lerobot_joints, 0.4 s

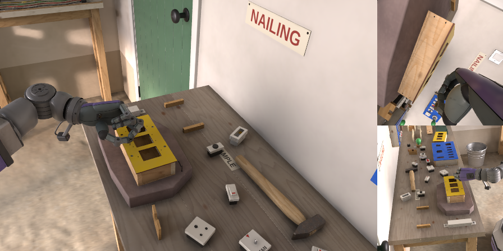R joints -36 96 18 -76 -73 -2, 612 143 136, 28 -93 -23, 96 29 -2, 0, tips 18 42 103, 21 52 102, 5 52 106, -8 30 73, -17 32 65. Torso joints 470. Base. Camera 481 -378 601, 37 70 -62, 90 -44 3
{"j1.pos": -36.2, "j2.pos": 95.7, "j3.pos": 18.3, "j4.pos": -76.5, "j5.pos": -73.3, "j6.pos": -2.0, "grip.pos": 0, "thumb_x.pos": 17.6, "thumb_y.pos": 42.4, "thumb_z.pos": 102.5, "index_x.pos": 20.6, "index_y.pos": 52.0, "index_z.pos": 102.0, "middle_x.pos": 4.7, "middle_y.pos": 51.8, "middle_z.pos": 105.5, "ring_x.pos": -7.9, "ring_y.pos": 29.9, "ring_z.pos": 72.7, "little_x.pos": -17.1, "little_y.pos": 31.5, "little_z.pos": 64.8, "t1.pos": 470.2, "forward.pos": 0.0, "left.pos": 0.0, "turn_left.pos": 0.0}

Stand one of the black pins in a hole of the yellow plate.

{"j1.pos": -36.2, "j2.pos": 92.9, "j3.pos": 16.1, "j4.pos": -78.1, "j5.pos": -72.7, "j6.pos": 0.3, "grip.pos": 0, "thumb_x.pos": 17.6, "thumb_y.pos": 43.9, "thumb_z.pos": 101.9, "index_x.pos": 20.9, "index_y.pos": 49.3, "index_z.pos": 100.0, "middle_x.pos": 4.7, "middle_y.pos": 51.9, "middle_z.pos": 105.7, "ring_x.pos": -8.4, "ring_y.pos": 29.7, "ring_z.pos": 71.2, "little_x.pos": -16.5, "little_y.pos": 31.9, "little_z.pos": 65.8, "t1.pos": 470.2, "forward.pos": 0.0, "left.pos": 0.0, "turn_left.pos": 0.0}
